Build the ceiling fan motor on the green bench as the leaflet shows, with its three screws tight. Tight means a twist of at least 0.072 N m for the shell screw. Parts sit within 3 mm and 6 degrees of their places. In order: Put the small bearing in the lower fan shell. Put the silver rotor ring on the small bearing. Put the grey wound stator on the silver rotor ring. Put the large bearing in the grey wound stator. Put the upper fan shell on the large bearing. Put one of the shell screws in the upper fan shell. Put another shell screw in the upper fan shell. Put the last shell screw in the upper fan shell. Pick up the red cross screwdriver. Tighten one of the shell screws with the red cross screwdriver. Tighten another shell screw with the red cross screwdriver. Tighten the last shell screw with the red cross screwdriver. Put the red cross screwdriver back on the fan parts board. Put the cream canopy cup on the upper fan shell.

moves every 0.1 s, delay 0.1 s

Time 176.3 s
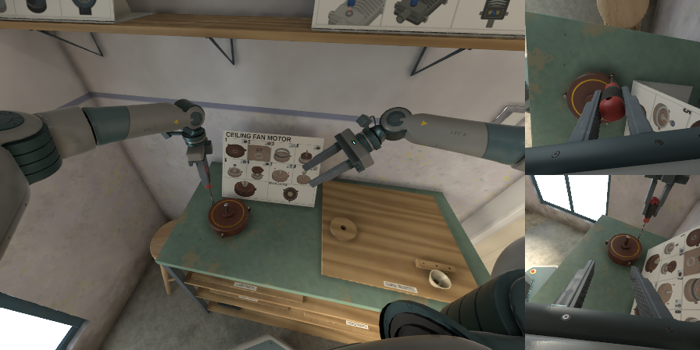C545 R533614359422562491488500599060e645559305 L446639380500600500479500598033e396551313

L499500497500428500500
L499499497500428500500e506493502
L500498497500428500500
L500498497500428500500
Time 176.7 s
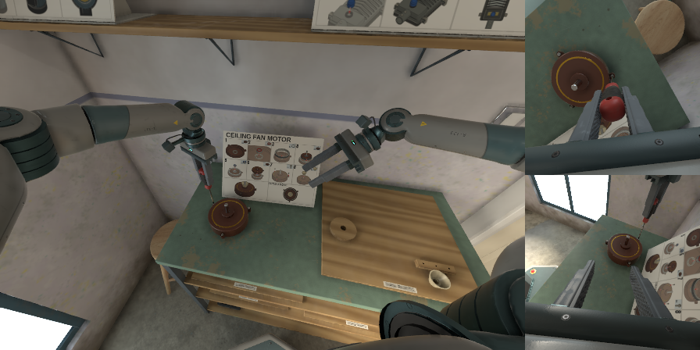C545 R533614359422562491488500599060e645559305 L446640380500600500414500551033e396549313

L500498498500428500500
L500499498500428500500
L500498498500428501500
L500499498500429501500
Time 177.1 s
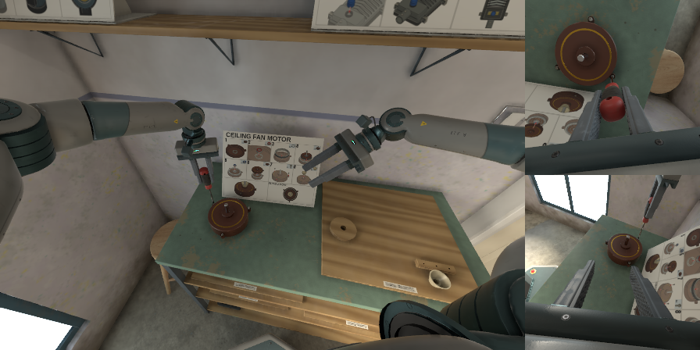C545 R533614359422562491488500599060e645559305 L446640379500600499404500473033e397546314

L501499498500429500500
L501499499500429500500e510491503
L500499499500428500500
L500500499500440500500
